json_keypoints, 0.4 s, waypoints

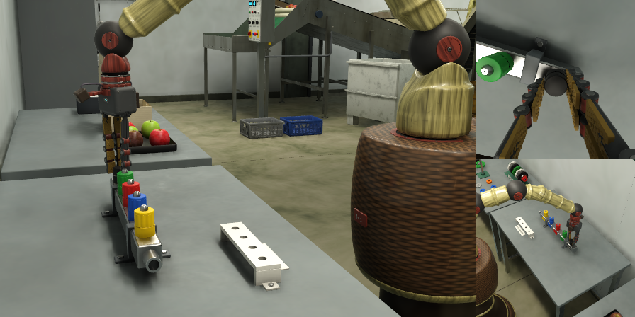R 718 -165 921, -1 0 -100, 39 -92 0, 33. Camera 789 1125 1242, -25 -94 -23, -97 26 0
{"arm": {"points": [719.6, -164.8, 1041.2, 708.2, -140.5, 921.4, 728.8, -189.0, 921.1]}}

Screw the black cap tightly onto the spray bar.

{"arm": {"points": [720.8, -166.0, 1042.8, 719.5, -143.8, 923.0, 719.2, -185.8, 922.6]}}
